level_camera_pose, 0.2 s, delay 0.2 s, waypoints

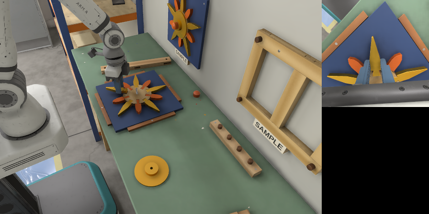R -162 597 710, 0 100 0, 18 0 98, 21. Camera 639, 0 70 71, 100 0 0
R460649428500600500518500598021

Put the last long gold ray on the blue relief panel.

R460650428500600500518500598000
